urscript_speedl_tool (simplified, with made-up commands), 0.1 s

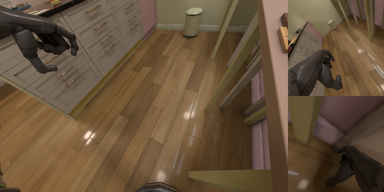R 346 976 -272, -9 99 7, 77 12 -62, 72, tips 15 -12 123, 16 105 123, 7 44 74, -10 41 66, -21 39 59. L -237 134 239, 0 100 0, -41 0 -91, 33, tips 16 -13 110, 16 -80 111, 6 -44 74, -10 -40 66, -21 -39 59. Base. Head 20 26. Camera 1017, -14 79 59, 99 17 0

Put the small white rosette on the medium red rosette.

right: speedl(in_tool([0.001, 0.038, -0.003, 0.01, -0.02, -0.04]), a=5)
right: rq_move(65)
right: set_thumb([0.000, 0.000, 0.000])
right: set_index([0.000, 0.000, 0.000])
right: set_middle([0.000, 0.000, 0.000])
right: set_ring([0.000, 0.000, 0.000])
right: set_little([0.000, 0.000, 0.000])
left: speedl(in_tool([0.000, 0.000, 0.000, 0.00, 0.00, 0.00]), a=5)
left: rq_move(166)
left: set_thumb([0.000, 0.000, 0.000])
left: set_index([0.000, 0.000, 0.000])
left: set_middle([0.000, 0.000, 0.000])
left: set_ring([0.000, 0.000, 0.000])
left: set_little([0.000, 0.000, 0.000])
set_base([0.000, 0.000, 0.00])
set_head([0.00, 0.00])
